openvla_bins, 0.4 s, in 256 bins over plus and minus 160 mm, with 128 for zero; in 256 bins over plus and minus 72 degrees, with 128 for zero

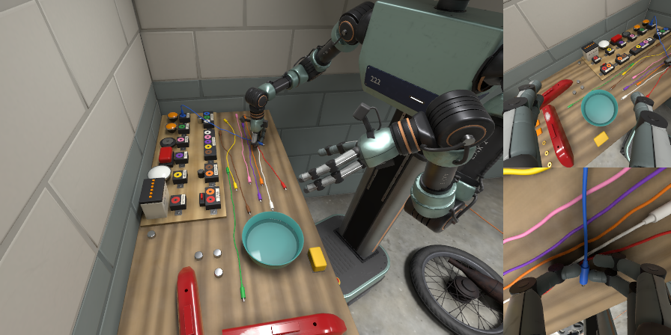R 31 -113 1175, 5 71 71, 35 -68 65, 12, tips 0 -16 128, 12 16 130, -12 8 130. L 136 -4 521, -78 29 56, 42 -43 80, 126, tips 0 75 145, 12 -74 147, -12 -74 147. Base. Camera 710, 2 -74 -67

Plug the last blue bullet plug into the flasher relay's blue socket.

128 128 128 128 128 128 0 128 138 122 128 119 124 128 120 124 128 128 128 128 128 128 255 128 128 128 128 128 128 128 128 128 128 128 128
